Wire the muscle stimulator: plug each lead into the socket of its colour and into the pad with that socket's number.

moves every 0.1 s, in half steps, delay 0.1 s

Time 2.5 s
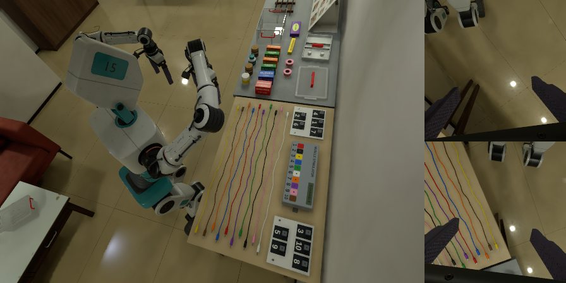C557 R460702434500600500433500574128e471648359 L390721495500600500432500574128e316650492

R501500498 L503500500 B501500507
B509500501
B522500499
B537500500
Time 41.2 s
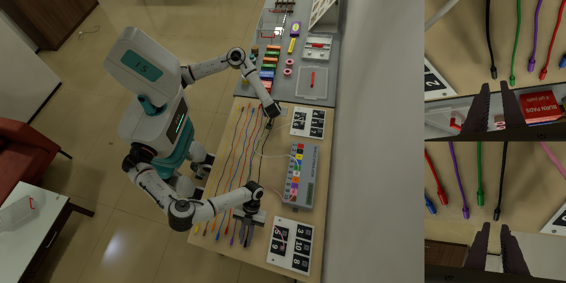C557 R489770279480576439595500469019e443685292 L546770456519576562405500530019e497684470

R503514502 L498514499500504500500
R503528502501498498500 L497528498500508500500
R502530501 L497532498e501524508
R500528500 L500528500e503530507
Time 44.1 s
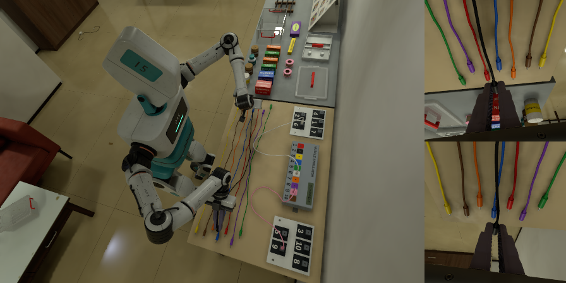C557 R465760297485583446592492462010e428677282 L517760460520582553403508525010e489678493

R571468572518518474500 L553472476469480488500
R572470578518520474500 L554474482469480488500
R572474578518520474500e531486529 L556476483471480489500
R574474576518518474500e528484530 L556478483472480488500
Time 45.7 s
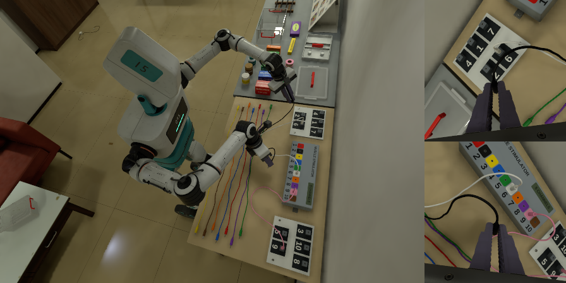C557 R526740360537592490539475411010e452673308 L564743446539591488419527448010e483682505

R578484562517520473500 L552490485471480489500
R582486560520518472500 L552494488469480488500
R587490554520518472500 L552498488470480486500
R589490548517518473500 L552504488472480488500
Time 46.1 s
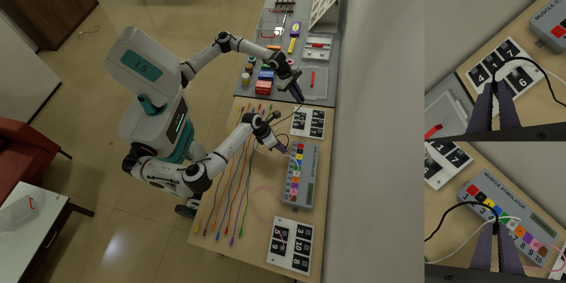C557 R544737373553584496521482404010e457674319 L575741443549584475431520431010e483685506

R591494542517518473500 L546514491471480489500
R596502533517518473500 L536530494469480488500
R582528523517520473500 L522544501470480486500
R550564516518520471500 L503552507472480488500e479526529
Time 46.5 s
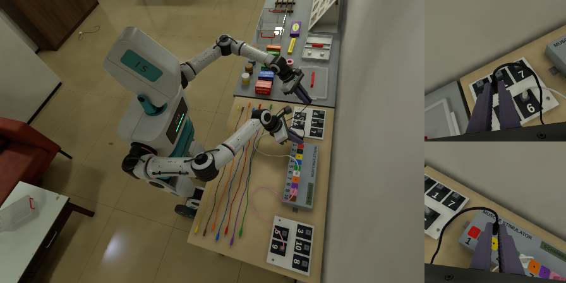C557 R565738383570572497502494400010e463683334 L584747442562571465445507417010e482692509

R519580511514514476500 L488554506477484491500
R494574508 L482552505
R484558506 L482548505
R483542503 L487538505500500500500
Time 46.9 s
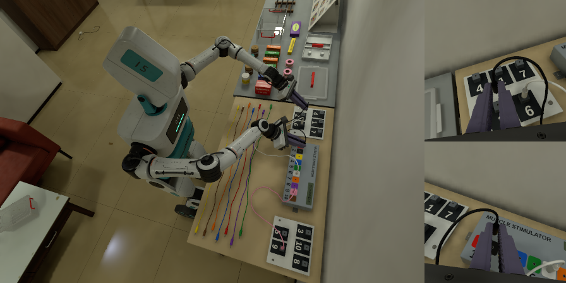C557 R567752385577564497496501400010e464691334 L582758443567564463451500413010e479696512

R487526501 L489526502
hold
L499502502
hold
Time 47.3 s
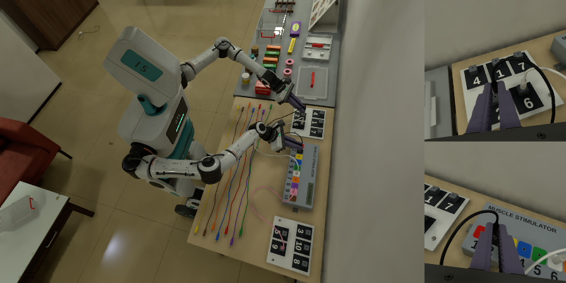C557 R564757385576564497496500400010e464693334 L580762443567564463451500413010e478698513

hold
L500500500
hold
hold
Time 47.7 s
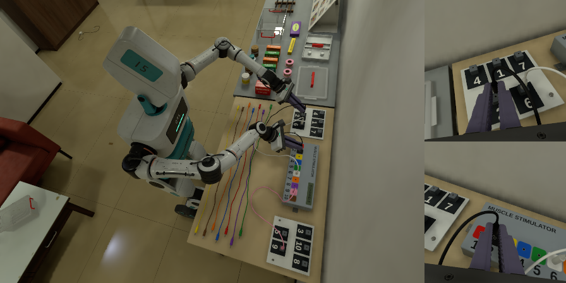C557 R565757385576564497496500400010e464693334 L580762444567564463451500413010e478698513

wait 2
R500506497 L502506501
R500512493 L504514505
R502514494 L502514504501500498500
R501512498 L502512501
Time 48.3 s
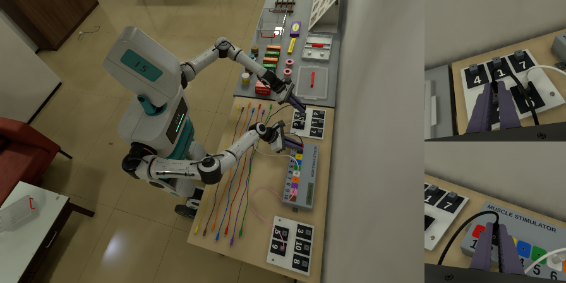C557 R565758385577564497496500400010e464694333 L580764444567564463451500413010e478699513

R499514502 L500512500
R499518502 L500516500
R498522499502500501500 L499522502500500503500
R498530499502500504500 L497532500501500506500
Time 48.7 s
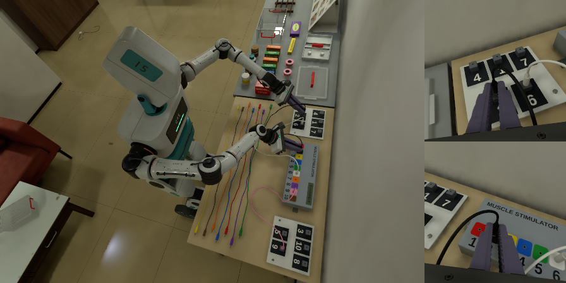C557 R565761384577564497496500400010e464696334 L581766444568564463451501413010e478700513

R497536498500500507500 L496546502504500508500
R495540497499500509500e503508510 L492554504506500509500e513504485
R495546497499500512500 L492560504506500512500e513504485
R495542497 L491556506
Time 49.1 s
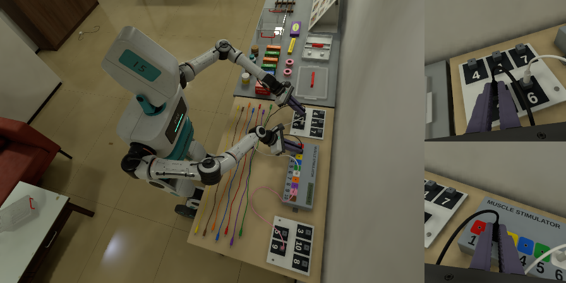C557 R565763384577564497496501400010e464697334 L581769444567564463451501413011e479701512

L491556506507500515500
L491556506507500515500
hold
hold
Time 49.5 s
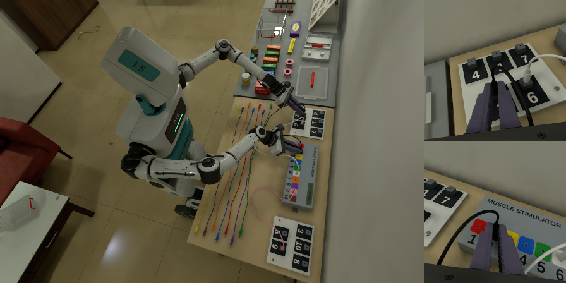C557 R565763384577564497496501400010e464697335 L581769444567564463451500413010e480701511

R498528496500500507500 L495540504503500510500
R498516499499500504500 L497522500501500506500
R500506500498502503500 L500510500500500503500
R500498500499502502500 L501498498
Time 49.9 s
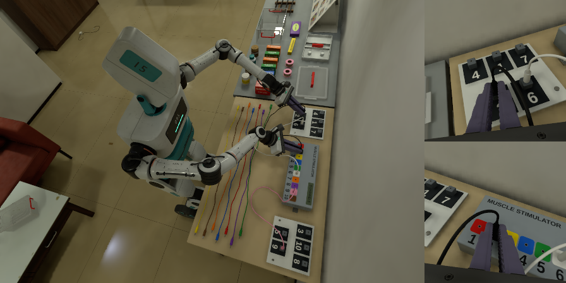C557 R565763384577564497496500400010e464697334 L581769444567563462451500413010e479701512

L501496498500500500500
R501496498
hold
L501496498500500500500
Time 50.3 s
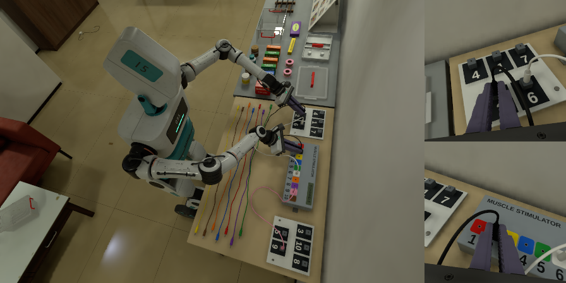C557 R565763384576564497496500400010e464696334 L581769444567564462451500413010e479701512

hold
hold
R500500500500500500500
hold
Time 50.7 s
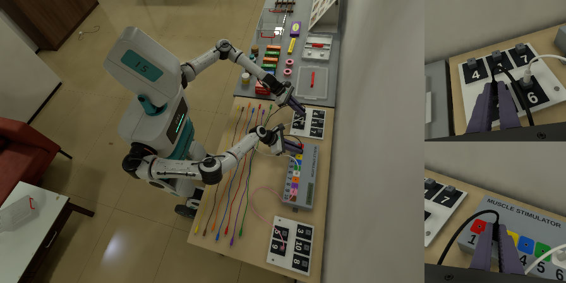C557 R565763384576565497496500400010e464696334 L581769444567564463451500413010e479700512

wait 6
R500500500500500500510 L501496498498500499510
R500500500500500500509 L501496498498500499509
R500498500 L501498498
R500498500500500497500
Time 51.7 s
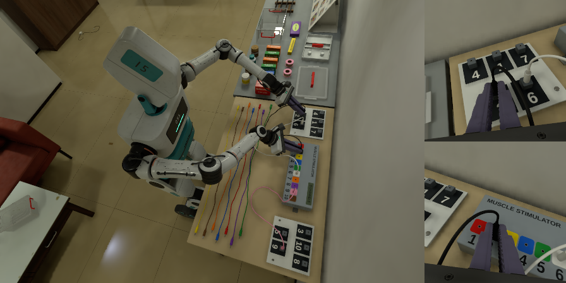C557 R565763384576565497496500400012e464696334 L581768444567564462451500413014e479700512

L498506503
R493498500 L493502507
R483490500 L483492510
R471478496495494507500 L478480514508504503500
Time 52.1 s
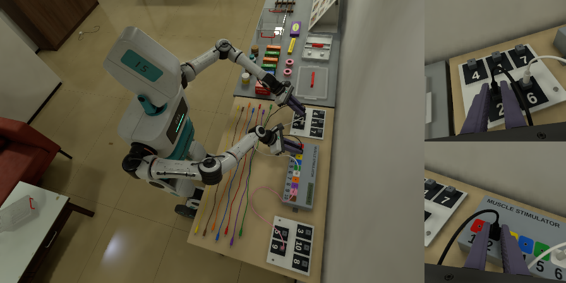C557 R564762384577564497496500400019e464696334 L580768444567564462451500413019e478700513

R459470493487486518500 L474476516520512509500
R447462478483482525500 L471474516528518512500
R435458464482482526500 L468472514528520512500
R431460452482482526500 L469470517530520514500
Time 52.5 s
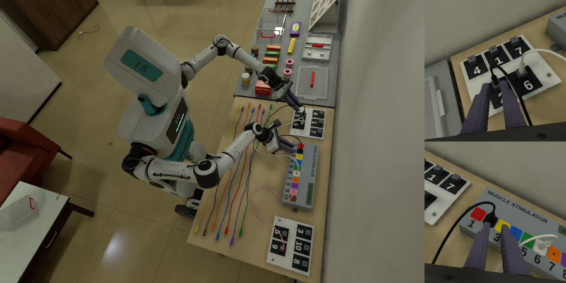C557 R552754380567574497508489401019e462684325 L573761448558574467441511420019e476695515

R433466443483480527500 L471468516531520512500
R437474433482480529500 L472470515531520512500
R439480427480480528500 L471472516530520514500
R440484426480482528500 L471470516528520512500
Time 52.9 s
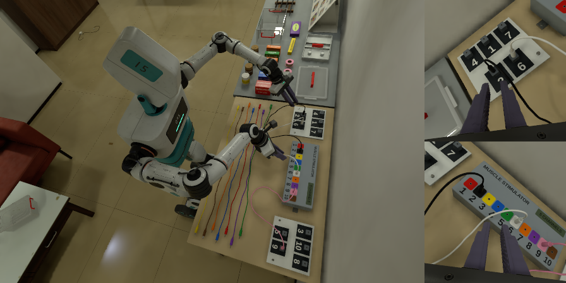C557 R539748368554584496524480405019e457678315 L568755451548584476430521432019e477691515

R442488423480482528500e470474462 L470470518528520512500
R445492422482480526500 L470472518531518512500
R445494422482480526500 L470476518531518512500
R443496421480482528500 L467480519528520512500e509472484
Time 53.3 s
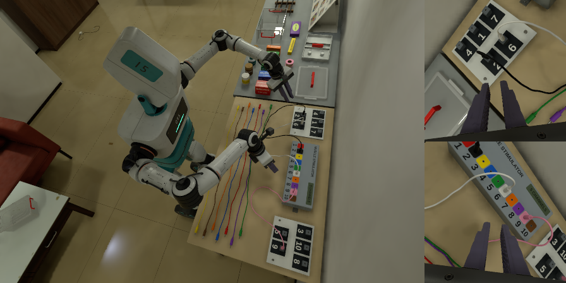C557 R527745351538592490542473413019e450672306 L561749456537592489419527449019e478686512

R443498421480482528500 L465484522528520512500
R445500422482482526500 L462490522531518512500
R446502420482482526500 L462496522531518512500
R446504420482482526500 L464502524530520514500
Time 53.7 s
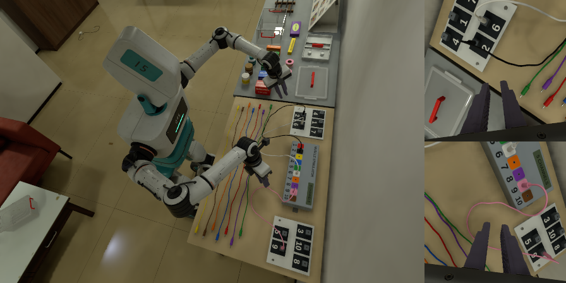C557 R515745334521596481559472425019e445670299 L553746460529596506410529468019e480681509

R445506422482482526500 L463510521530520514500
R445512422480480528500 L466520520529518511500
R446516423479480527500 L470528518529518511500
R448520424480482525500e483498486 L475536514530520514500
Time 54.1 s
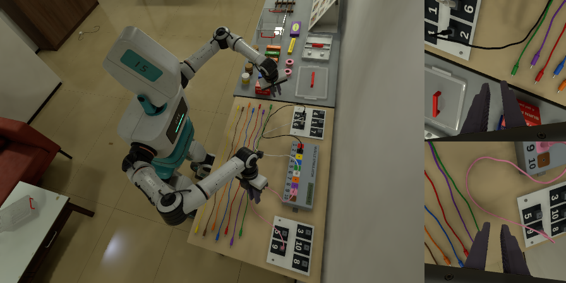C557 R501747315504594468577476440019e439671292 L545750465522594525404525490019e482679506

R448524424482482526500 L479538512530520514500
R449534427482482526500 L483540510528518512500
R453544431482482526500 L488542506529518511500
R460558442482480526500 L491544506529520511500e527508455
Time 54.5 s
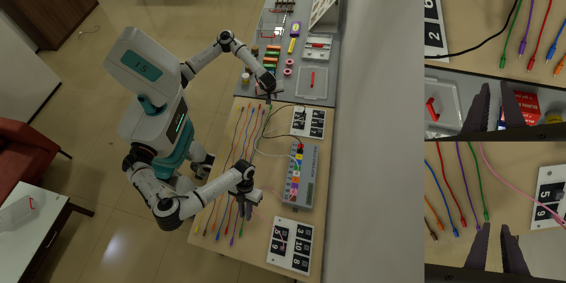C557 R491753301493590456587483453019e436672290 L541757467518590541402517507019e486680501

R467568453480480525500 L493544503528520512500e526510452
R477566469480482525500 L496544502528520512500e526516450
R490554486483482525500 L496546502529520511500e526518442
R498534496487486518500 L499534502521514508500e518516457
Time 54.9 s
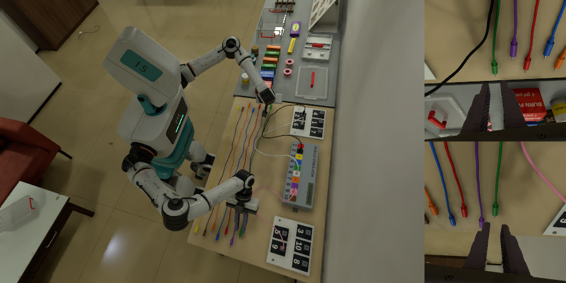C557 R485767292484580442595496468019e440678291 L540767468518580557403504524019e491683490

R498514499 L500512500509506504500e507510483
R500502500499498502500
hold
L501500498
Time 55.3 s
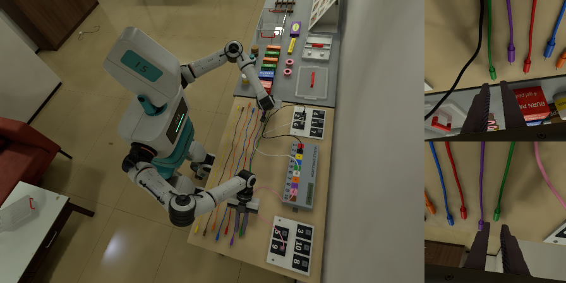C557 R485770291482577438596500473019e444681294 L540770468518576562404500529019e494685485

R500508500 L501510498
R502520501 L501522498498502499500
R503528500 L501528498
R503530500 L500528500
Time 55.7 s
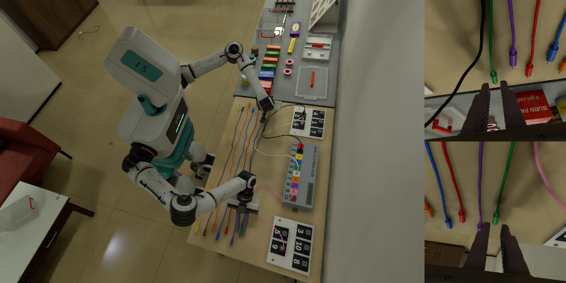C557 R485773291482577438596500473019e445682295 L540773468519577561404500530019e494686484

R500524500 L500524500
R500518500 L500518500
R502510501 L500510500
L500504500
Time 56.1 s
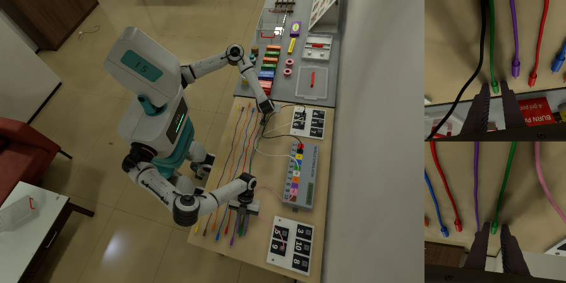C557 R486777291482577438596500473019e446685295 L540777468519577561404500530019e494689483

hold
hold
R499504502501498498481 L500504500500500500480
hold
R500504500502500501500
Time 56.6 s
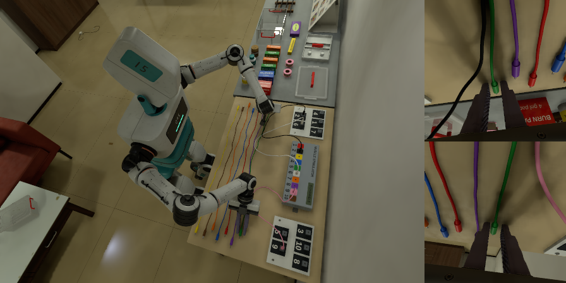C557 R485777291483577438596499473019e446685295 L540777468519576561404500529019e495689483

hold
hold
hold
R502498501 L503500500
R497484505 L497484498
